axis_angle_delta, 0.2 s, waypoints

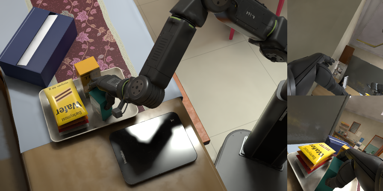R 431 -631 93, 16 -32 -93, -41 -88 23, 49, tips 12 9 105, 17 70 105, 3 70 105, -10 70 102, -23 66 92. L 401 71 271, 7 -99 -13, -93 -2 -37, 81, tips 13 10 103, 18 -89 104, 3 -89 105, -11 -90 102, -24 -88 86. Camera 867 -301 1024, -46 -20 -86, -40 92 0

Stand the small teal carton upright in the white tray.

right position: 0.0 0.0 -0.2; gripper: 3.5; thumb: 0.0 0.2 0.0; index: 0.0 -0.1 0.0; little: 0.0 0.0 0.0
left position: 0.0 0.0 0.0; rotation: -0.89 -0.45 -0.05 0.1
